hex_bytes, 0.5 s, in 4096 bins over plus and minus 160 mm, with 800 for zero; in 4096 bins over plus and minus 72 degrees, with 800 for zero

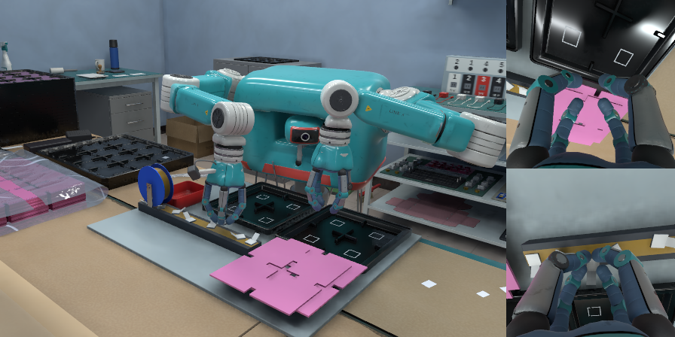R -58 406 900, -10 99 -10, 2 10 99, 14, tips 0 -8 123, 11 0 123, 0 19 125, -15 0 124. L 159 354 864, -4 100 -5, 90 6 44, 30, tips 0 22 124, 22 0 123, 0 -22 123, -22 0 123. Base. Camera 1219, 1 31 95, 100 -2 0

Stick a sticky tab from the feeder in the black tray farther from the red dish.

4A5B9D6F280E7F277DFFF8008327F17B58007E98007CD7ED83B8007EF9444BA91C81D7DDD87C2B800800800800800800800800800800800800800800800
